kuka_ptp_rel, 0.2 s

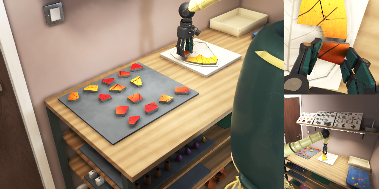R joints 129 43 25 96 -60 -55 35, 770 -404 68, 0 1 -100, 13 99 1, 52. Torso joints 595. Base. Camera -217 861 855, 60 -57 -56, -70 -71 -3

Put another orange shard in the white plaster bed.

PTP_REL {A1 -0.41, A2 0.15, A3 0.06, A4 -0.36, A5 -0.11, A6 0.11, A7 -0.28}
GRIP(44.1)
